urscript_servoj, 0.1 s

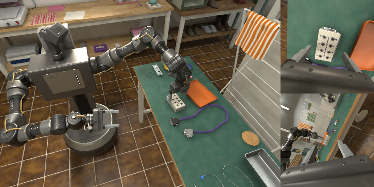R joints 81 2 -77 93 -19 -9 -44, 506 263 128, 13 98 -13, 59 -18 -79, 68. L joints -22 129 -1 78 -68 40 102, 421 668 72, 3 0 -100, -13 99 0, 102. Torso joints 483. Camera 1002 245 859, -64 19 -74, 29 96 0
servoj([1.4203, 0.0423, -1.3516, 1.6287, -0.3318, -0.1637, -0.7734]) # right
rq_move(98) # right
servoj([-0.3755, 2.2512, -0.0160, 1.3658, -1.1910, 0.7014, 1.7779]) # left
rq_move(19) # left
set_torso([0.483])

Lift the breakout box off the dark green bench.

servoj([1.3132, -0.0049, -1.3117, 1.5780, -0.2452, -0.1500, -0.7232]) # right
